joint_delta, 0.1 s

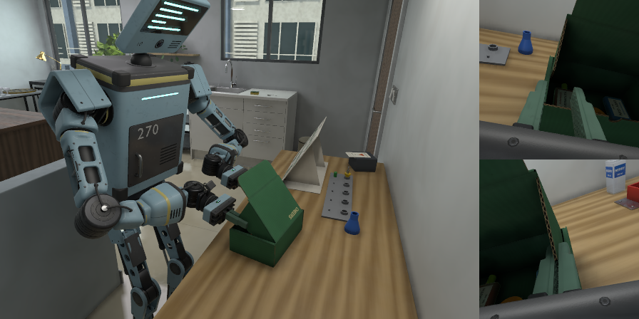R joints 53 25 -86 105 -36 -82 94, 502 -69 110, 98 -2 -18, -2 -100 -3, 2. L joints 38 38 -77 125 -42 -80 85, 428 135 126, 98 -1 -21, -1 -100 0, 30. Torso joints 503. Base. Camera 889 -752 614, -48 80 -35, 85 52 2

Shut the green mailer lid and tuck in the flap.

R499500500499496500503498 L558544539600716497320500 B500500500
